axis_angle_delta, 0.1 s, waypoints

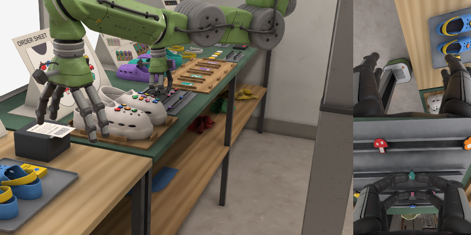R 531 -288 11, -13 0 -99, -2 -100 0, 10, tips 19 -13 131, 18 13 131, -18 11 131, -18 -11 131. L 414 594 227, 0 -1 -100, 97 -26 0, 126, tips 18 74 147, 18 -74 147, -18 -74 147, -18 74 147. Base. Camera -87 1448 626, 28 -89 -36, -95 -32 4

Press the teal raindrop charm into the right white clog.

right position: 0.0 0.0 0.4; rotation: 0.34 0.92 0.19 0.1; gripper: 0.0; thumb: 0.0 0.6 -0.5; index: 0.0 -1.2 -0.8; middle: 0.0 -1.0 -0.7; ring: 0.0 1.0 -0.7
left position: 0.1 0.0 0.0; rotation: 0.08 0.05 -1.00 0.3
base: 0.0 0.0 0.0
